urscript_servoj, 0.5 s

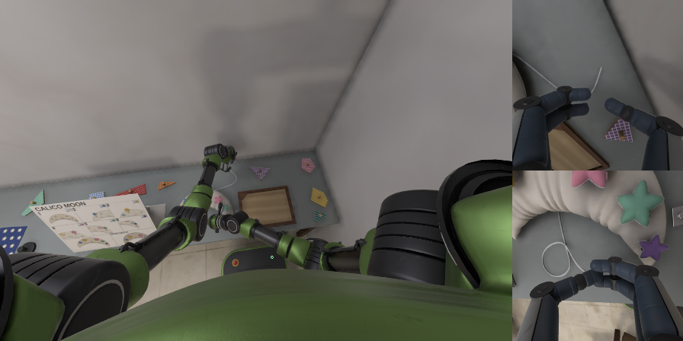R joints -54 -5 78 44 -23 115, 330 165 40, 24 25 -94, -10 -96 -28, 0, tips 0 -2 127, 12 0 130, -12 0 129. L joints -13 21 58 22 -43 145, 624 65 80, 0 0 -100, 80 -60 0, 18, tips 0 18 128, 12 -17 129, -12 -18 130. Torso joints 761. Base. Head -8 62. Camera 97 -9 987, 46 -7 -88, -14 -99 0
servoj([-0.9483, -0.0837, 1.3595, 0.7602, -0.4028, 2.0000]) # right
rq_move(255) # right
set_thumb([0.000, -0.002, 0.127]) # right
set_index([0.012, 0.000, 0.130]) # right
set_middle([-0.012, 0.000, 0.129]) # right
servoj([-0.2296, 0.3673, 1.0120, 0.3852, -0.7589, 2.5338]) # left
rq_move(219) # left
set_thumb([0.000, 0.018, 0.128]) # left
set_index([0.012, -0.017, 0.129]) # left
set_middle([-0.012, -0.018, 0.130]) # left
set_torso([0.761])
set_base([0.000, 0.000, 0.0000])
set_head([-0.1387, 1.0821])

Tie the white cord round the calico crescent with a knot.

servoj([-0.9465, -0.0520, 1.3249, 0.7469, -0.4805, 1.9856]) # right
rq_move(254) # right
set_thumb([0.000, 0.009, 0.119]) # right
set_index([0.012, -0.009, 0.123]) # right
set_middle([-0.012, -0.009, 0.123]) # right
rq_move(221) # left
set_thumb([0.000, 0.018, 0.129]) # left
set_index([0.012, -0.016, 0.130]) # left
set_middle([-0.012, -0.016, 0.130]) # left
set_base([0.000, 0.000, -0.0002])
